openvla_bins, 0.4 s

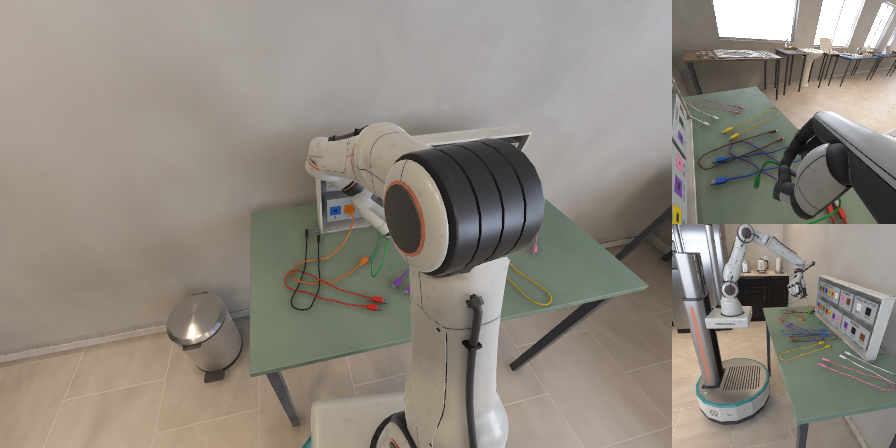R 172 -8 783, 29 38 88, 79 42 -44, 0, tips 25 60 154, 27 74 155, 9 64 89, -14 61 80, -31 60 72. Base. Camera 731, 0 -72 -70

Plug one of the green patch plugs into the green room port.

135 143 143 128 127 127 1 128 128 128 128 128 128 128 128 128 128 128 128 128 128 128 128 128 128
